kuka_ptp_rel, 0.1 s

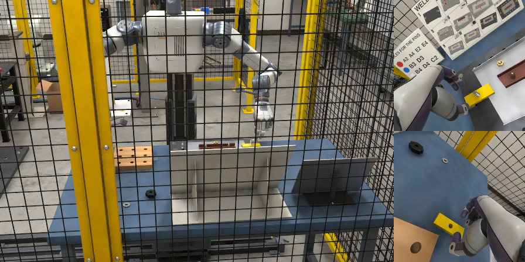R joints 56 45 -85 90 32 -47 60, 598 -217 34, 0 0 -100, 99 11 0, 20, tips 16 22 106, 17 71 107, 6 44 73, -10 40 65, -21 39 59. L joints -34 44 25 129 38 -65 27, 373 412 121, 1 -6 -100, -98 -21 0, 35, tips 15 -22 124, 24 -72 125, 6 -72 125, -10 -41 65, -22 -39 59. Torso joints 799. Base. Camera 2083 357 910, -90 -11 -42, -12 99 0

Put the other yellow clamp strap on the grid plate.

R: PTP_REL {A1 -0.10, A2 0.03, A3 0.01, A4 0.06, A5 -0.14, A6 0.03, A7 0.09}
R: GRIP(21.1)
R: SET_thumb({thumb_x 0.4, thumb_y -2.2, thumb_z 0.2})
R: SET_index({index_x -0.1, index_y 4.0, index_z 1.1})
R: SET_middle({middle_x -0.2, middle_y 0.0, middle_z 1.0})
L: PTP_REL {A1 -0.06, A2 -0.03, A3 0.05, A4 0.07, A5 -0.01, A6 -0.01, A7 0.01}
L: GRIP(34.6)
